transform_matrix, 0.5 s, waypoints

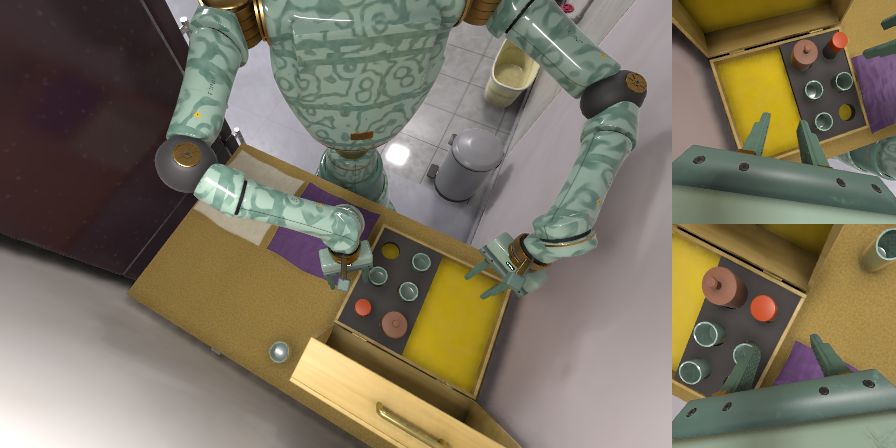R 496 -81 118, 30 3 -95, 9 -100 -1, 71. L 556 192 200, 18 -36 -91, -90 -44 -1, 38. Base. Camera 656 -112 880, -38 2 -93, 12 99 -2
right matrix: 0.949 0.086 0.303 0.496 0.080 -0.996 0.033 -0.081 0.305 -0.007 -0.952 0.118; gripper: 0.071
left matrix: 0.395 -0.900 0.183 0.556 -0.823 -0.435 -0.364 0.192 0.407 -0.007 -0.913 0.200; gripper: 0.038
base: 0.000 0.000 0.000

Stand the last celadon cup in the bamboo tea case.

right matrix: 0.939 -0.174 0.296 0.597 -0.167 -0.985 -0.047 -0.245 0.300 -0.005 -0.954 0.112
left matrix: 0.395 -0.900 0.182 0.556 -0.824 -0.435 -0.363 0.192 0.407 -0.007 -0.914 0.200
